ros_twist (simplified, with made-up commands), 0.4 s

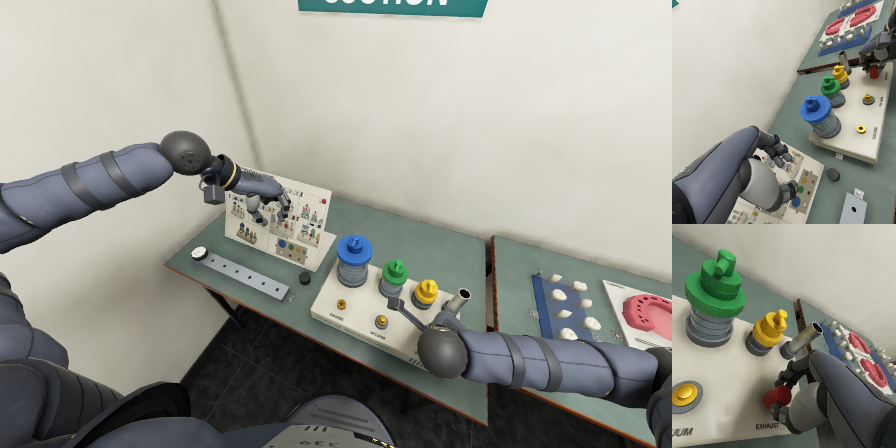R 347 -182 877, 0 1 -100, 79 -62 -1, 20, tips 15 29 124, 24 63 126, 7 64 125, -10 41 57, -22 41 52. L 480 241 1081, 0 0 -100, -64 76 0, 26, tips 15 -26 124, 24 -67 125, 6 -67 126, -10 -40 66, -21 -39 60. Base. Camera 129 16 1472, 67 13 -73, 19 -98 0

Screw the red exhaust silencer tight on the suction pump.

right_twist: {linear: {x: -0.001, y: 0.001, z: 0.000}, angular: {x: -0.01, y: 0.00, z: -0.60}}
right_gripper: {position: 0.005}
right_thumb: {thumb_x: 0.003, thumb_y: 0.006, thumb_z: -0.002}
right_index: {index_x: 0.000, index_y: -0.004, index_z: -0.002}
right_middle: {middle_x: 0.000, middle_y: 0.000, middle_z: 0.000}
right_ring: {ring_x: -0.002, ring_y: 0.006, ring_z: -0.004}
right_little: {little_x: 0.000, little_y: 0.000, little_z: 0.000}
left_twist: {linear: {x: 0.000, y: 0.000, z: 0.000}, angular: {x: 0.00, y: 0.00, z: 0.00}}
left_gripper: {position: 0.026}
left_thumb: {thumb_x: 0.000, thumb_y: 0.000, thumb_z: 0.000}
left_index: {index_x: 0.000, index_y: 0.000, index_z: 0.000}
left_middle: {middle_x: 0.000, middle_y: 0.000, middle_z: 0.000}
left_ring: {ring_x: 0.000, ring_y: 0.000, ring_z: 0.000}
left_little: {little_x: 0.000, little_y: 0.000, little_z: 0.000}
cmd_vel: {linear: {x: 0.000, y: 0.000}, angular: {z: 0.000}}
